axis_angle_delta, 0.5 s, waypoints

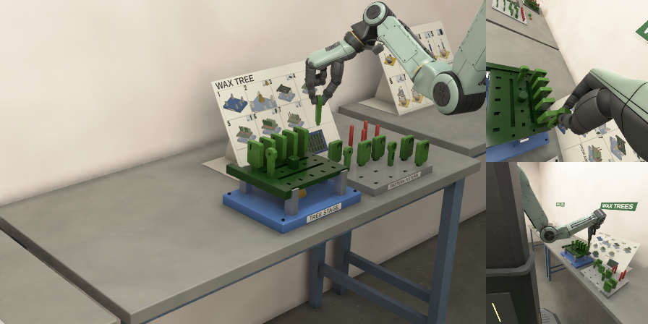R 316 -513 238, 12 -4 -99, 96 -24 12, 0, tips 19 45 148, 22 66 150, 8 54 76, -14 52 67. Base. Camera 1071 1332 863, -26 -89 -38, -96 28 2

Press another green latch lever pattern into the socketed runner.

position: 9.9 7.5 0.2; rotation: 0.03 0.00 1.00 25.1; thumb: 0.1 0.9 -0.3; index: 0.2 -1.0 -0.3; middle: 0.0 0.0 0.0; ring: 0.0 0.0 0.0
base: 0.0 0.0 0.0
